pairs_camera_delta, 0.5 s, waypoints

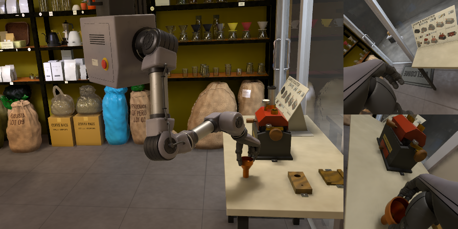R 308 190 1416, 4 96 28, 79 -20 58, 51, tips 15 13 124, 23 79 125, 5 79 125, -12 41 58, -27 39 53. L -67 -315 1962, 5 96 27, -79 20 -58, 55, tips 15 -12 124, 24 -82 125, 5 -82 125, -11 -40 66, -27 -38 59. Base. Camera 662, -5 -96 -27

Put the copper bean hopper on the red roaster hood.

R: position x=+10 y=-78 z=-14 rotation rx=-0.4 ry=+0.6 rz=-0.1 grip=-15 thumb thumb_x=+2 thumb_y=+18 thumb_z=-2 index index_x=-1 index_y=-9 index_z=-1 middle middle_x=+0 middle_y=-10 middle_z=-2 ring ring_x=+0 ring_y=+1 ring_z=-2 little little_x=+0 little_y=+1 little_z=-2 | L: position x=+0 y=+0 z=+0 grip=-1 thumb thumb_x=+0 thumb_y=+0 thumb_z=+0 index index_x=+0 index_y=+0 index_z=+0 middle middle_x=+0 middle_y=+0 middle_z=+0 ring ring_x=+0 ring_y=+0 ring_z=+0 little little_x=+0 little_y=+0 little_z=+0 | base forward=+0 left=+0 turn_left=+0.0
